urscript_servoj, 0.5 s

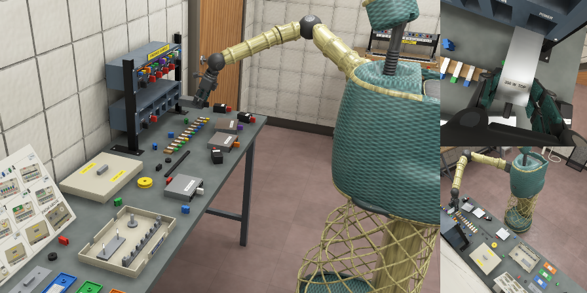R joints 117 43 48 91 -85 -52 43, 903 -316 1002, 36 1 -93, 2 -100 0, 54. Torso joints 672. Base. Camera 83 1638 1851, 30 -83 -46, -93 -35 4
servoj([2.0477, 0.7537, 0.8436, 1.5843, -1.4767, -0.9135, 0.7451])
rq_move(133)
set_torso([0.672])
set_base([0.000, 0.000, 0.0000])

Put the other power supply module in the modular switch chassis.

servoj([2.0398, 0.7514, 0.8409, 1.5368, -1.4597, -0.9037, 0.7077])
rq_move(179)
set_base([0.000, 0.000, -0.0001])
